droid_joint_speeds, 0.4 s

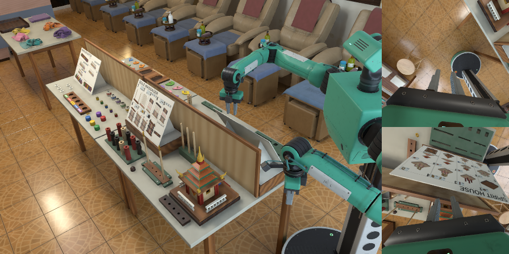R joints 100 57 -94 107 -83 93 -10, 556 -302 1223, -2 0 -100, -86 50 2, 26. L joints 106 74 -90 123 102 -100 33, 449 360 1278, 0 -1 -100, -29 -96 0, 26. Torso joints 819. Base. Camera 764 1170 2166, 1 -82 -57, -100 4 -7

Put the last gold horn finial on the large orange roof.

[0.02, 0.20, 0.13, 0.21, 0.03, 0.14, -1.30, 0.76, 0.00, 0.00, 0.00, 0.00, 0.00, 0.00, 0.00, 0.76, 0.000, 0.000, 0.000, 0.000]
